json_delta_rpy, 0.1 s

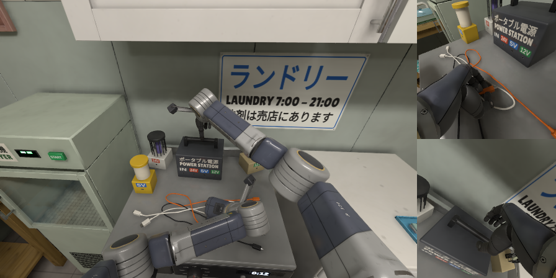R 750 -31 1061, 15 -1 -99, 98 -12 15, 51, tips 15 14 124, 21 80 125, 4 80 125, -12 81 122, -28 83 110. L 521 -81 870, 44 -20 -87, -41 -91 0, 2, tips 19 -34 107, 18 -57 108, 7 -45 63, -10 -43 55, -22 -42 51. Base. Camera 123 -7 1461, 82 -6 -57, -8 -100 0

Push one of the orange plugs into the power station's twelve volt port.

{"right": {"position": {"x": 2.8, "y": 4.8, "z": -3.9}, "grip": 0.54}, "left": {"position": {"x": 6.9, "y": -1.2, "z": 0.2}, "grip": 0.00}}
